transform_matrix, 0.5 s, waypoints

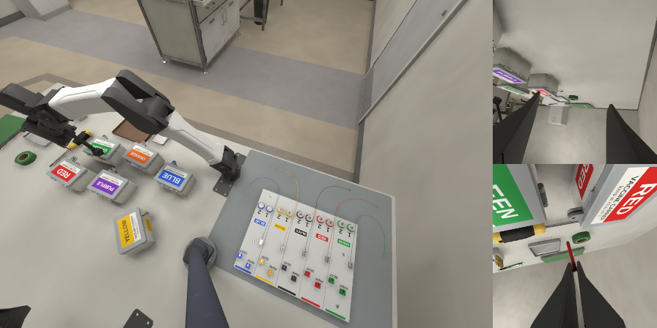R 612 -73 129, 71 33 -62, -35 93 9, 7. L 240 268 185, 64 -28 -72, 43 90 3, 75. Camera -130 -58 627, 22 -43 -88, -89 -46 0
right matrix: -0.608 -0.352 0.711 0.612 -0.155 0.932 0.329 -0.073 -0.778 0.090 -0.621 0.129; gripper: 0.007
left matrix: -0.641 0.430 0.636 0.240 0.325 0.903 -0.282 0.268 -0.695 0.026 -0.718 0.185; gripper: 0.075

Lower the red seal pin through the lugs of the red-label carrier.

right matrix: -0.585 -0.369 0.722 0.622 -0.135 0.922 0.362 -0.058 -0.799 0.114 -0.590 0.120; gripper: 0.000
left matrix: -0.641 0.430 0.635 0.240 0.325 0.903 -0.282 0.268 -0.695 0.025 -0.719 0.185
